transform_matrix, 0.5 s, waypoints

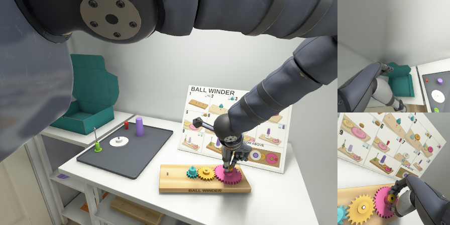R 324 -496 67, 1 0 -100, 75 -66 1, 20, tips 13 24 124, 24 58 125, 6 59 125, -10 43 56, -22 42 51. L 608 32 550, 0 0 -100, -100 0 0, 96, tips 15 12 123, 21 -106 124, 4 -106 125, -13 -107 122, -28 -104 102. Camera -181 -282 476, 92 -1 -39, -1 -100 0
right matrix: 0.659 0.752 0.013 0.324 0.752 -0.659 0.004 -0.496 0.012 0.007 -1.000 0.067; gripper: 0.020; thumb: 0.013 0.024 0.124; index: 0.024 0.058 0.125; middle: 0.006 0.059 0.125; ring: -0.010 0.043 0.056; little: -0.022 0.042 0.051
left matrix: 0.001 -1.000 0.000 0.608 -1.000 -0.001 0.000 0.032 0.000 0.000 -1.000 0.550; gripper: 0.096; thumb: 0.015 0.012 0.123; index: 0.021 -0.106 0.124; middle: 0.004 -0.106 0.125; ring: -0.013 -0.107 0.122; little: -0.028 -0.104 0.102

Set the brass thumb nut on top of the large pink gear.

right matrix: 0.986 -0.169 -0.001 0.320 -0.169 -0.986 -0.001 -0.496 -0.001 0.002 -1.000 0.065; gripper: 0.004; thumb: 0.015 0.035 0.122; index: 0.023 0.055 0.124; middle: 0.006 0.056 0.124; ring: -0.010 0.042 0.056; little: -0.021 0.042 0.051
left matrix: 0.001 -1.000 0.000 0.609 -1.000 -0.001 0.000 0.032 0.000 0.000 -1.000 0.550
